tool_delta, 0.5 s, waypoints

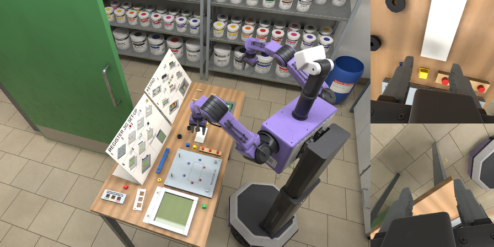R 378 1189 1410, 0 100 0, 70 0 -72, 62. L 26 1232 933, 0 100 0, 97 0 -24, 55. Base. Camera 1321, -3 78 63, 100 4 0

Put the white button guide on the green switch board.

R500500500500500500500 L294409501500499493500 B500500500
